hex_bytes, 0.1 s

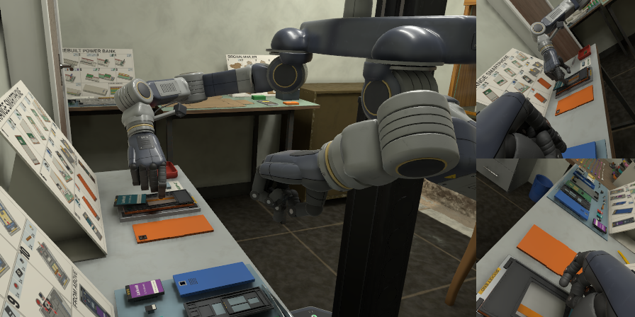R -168 344 807, 7 100 1, 37 -2 -93, 33, tips 16 14 109, 15 79 110, 6 44 74, -10 41 66, -21 39 59. L 66 241 502, -23 94 25, 63 34 -70, 0, tips 21 -44 80, 17 -48 124, 6 -44 75, -10 -40 66, -22 -39 60. Base. Camera 380, 1 30 95, 100 -3 0

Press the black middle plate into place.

7FD7FF822800800800A8D800800800800800800800800800800800800800800800800800800800800800FFF800800800800800800800800800800800800800800800800800800
